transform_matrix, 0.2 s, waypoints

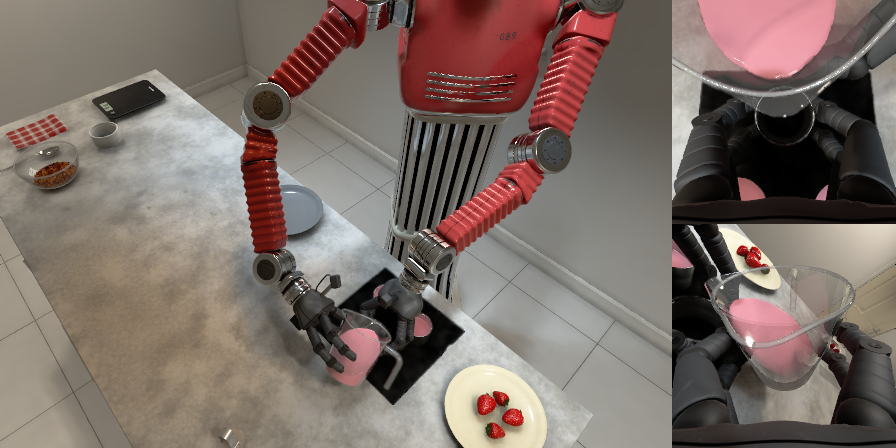R 658 -262 96, 63 71 -32, 67 -29 68, 87, tips 18 -51 147, 18 52 147, -18 48 147, -18 -48 147. L 590 -206 32, 41 -42 -81, -72 -69 0, 48, tips 19 32 146, 18 -32 147, -18 -31 146, -18 33 146. Camera 1075 -281 936, -67 -2 -74, -4 100 1
right matrix: -0.392 0.672 0.629 0.658 0.645 -0.286 0.708 -0.262 0.656 0.683 -0.321 0.096; gripper: 0.087; thumb: 0.018 -0.051 0.147; index: 0.018 0.052 0.147; middle: -0.018 0.048 0.147; ring: -0.018 -0.048 0.147
left matrix: 0.563 -0.720 0.406 0.590 -0.584 -0.694 -0.421 -0.206 0.585 0.000 -0.811 0.032; gripper: 0.048; thumb: 0.019 0.032 0.146; index: 0.018 -0.032 0.147; middle: -0.018 -0.031 0.146; ring: -0.018 0.033 0.146

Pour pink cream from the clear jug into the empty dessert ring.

right matrix: -0.420 0.640 0.643 0.655 0.672 -0.257 0.695 -0.260 0.610 0.724 -0.322 0.100; gripper: 0.072; thumb: 0.018 -0.035 0.147; index: 0.018 0.026 0.145; middle: -0.018 0.024 0.145; ring: -0.018 -0.023 0.145
left matrix: 0.561 -0.720 0.408 0.590 -0.584 -0.694 -0.422 -0.206 0.587 -0.001 -0.810 0.030; gripper: 0.034; thumb: 0.019 0.023 0.144; index: 0.018 -0.017 0.143; middle: -0.018 -0.017 0.143; ring: -0.018 0.017 0.143
